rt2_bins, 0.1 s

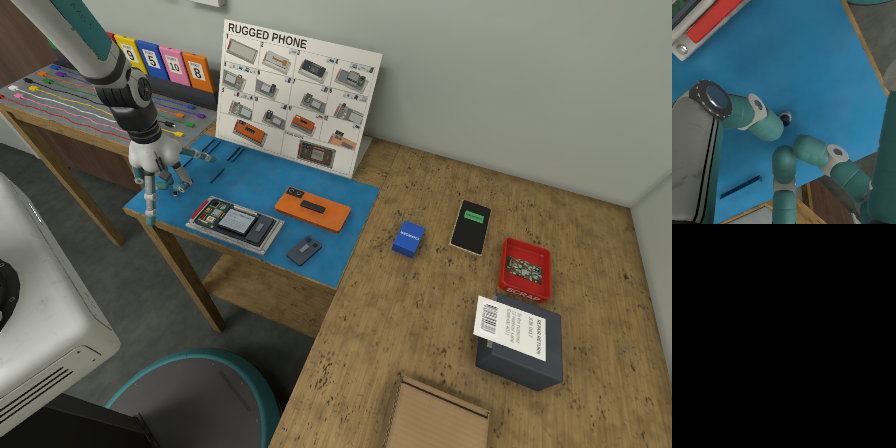R 379 290 29, 0 0 -100, -37 93 0, 14, tips 0 -15 133, 109 -35 132, 9 12 132, -8 12 133, -113 -37 129. Base. Camera 235 -355 604, 47 40 -79, 69 -72 4

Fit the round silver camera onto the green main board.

0 128 128 127 128 128 133 232 128 128 128 128 128 128 128 128 128 128 128 128 128 128 128 128 128 128
